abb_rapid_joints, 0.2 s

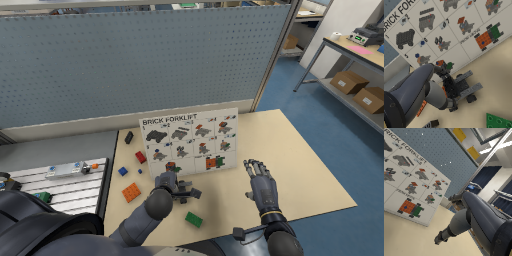R joints -29 27 -25 135 -37 -29 48, 389 -120 966, 62 17 -77, 74 20 64, 96, tips 15 -12 123, 21 106 124, 4 106 125, -13 107 122, -28 104 102. L joints -25 13 -30 134 -29 -81 54, 315 146 875, 3 -7 -100, -92 -39 0, 59, tips 16 -9 125, 23 -84 125, 6 -83 126, -10 -43 56, -22 -42 51. Torso joints 800. Base. Head 15 50. Camera 125 20 1508, 63 17 -76, 26 -97 0
T_ROB_R: MoveAbsJ [-28.9,27.4,-24.7,134.8,-37.1,-28.8,47.9], vmax, fine, tool0;
T_ROB_R: g_MoveTo 96.0;
T_ROB_R: Set_thumb [14.9,-12.1,123.1];
T_ROB_R: Set_index [21.1,105.7,124.2];
T_ROB_R: Set_middle [4.0,106.4,125.3];
T_ROB_R: Set_ring [-12.5,106.7,121.6];
T_ROB_R: Set_little [-28.2,104.4,102.2];
T_ROB_L: MoveAbsJ [-24.7,13.4,-29.6,134.5,-28.9,-81.4,54.1], vmax, fine, tool0;
T_ROB_L: g_MoveTo 59.2;
T_ROB_L: Set_thumb [15.7,-9.5,124.6];
T_ROB_L: Set_index [23.4,-83.7,125.5];
T_ROB_L: Set_middle [5.9,-83.5,125.6];
T_ROB_L: Set_ring [-10.1,-43.2,55.8];
T_ROB_L: Set_little [-21.8,-41.6,51.2];
Set_torso [800.3];
Set_base [0.0,0.0,0.0];
Set_head [14.8,49.6];

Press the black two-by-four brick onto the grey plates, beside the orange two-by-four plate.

T_ROB_R: MoveAbsJ [-28.9,27.4,-24.7,134.9,-37.1,-28.9,47.8], vmax, fine, tool0;
T_ROB_R: Set_thumb [14.9,-12.0,123.1];
T_ROB_R: Set_index [21.1,105.6,124.3];
T_ROB_R: Set_middle [3.9,106.3,125.3];
T_ROB_R: Set_ring [-12.6,106.7,121.6];
T_ROB_R: Set_little [-28.2,104.3,102.2];
T_ROB_L: MoveAbsJ [-24.8,13.6,-29.4,134.2,-28.6,-81.0,54.4], vmax, fine, tool0;
T_ROB_L: g_MoveTo 44.6;
T_ROB_L: Set_thumb [14.7,-21.5,123.6];
T_ROB_L: Set_index [22.9,-77.3,124.5];
T_ROB_L: Set_middle [5.7,-77.7,124.9];
T_ROB_L: Set_ring [-10.2,-43.5,55.5];
T_ROB_L: Set_little [-21.1,-40.7,52.1];
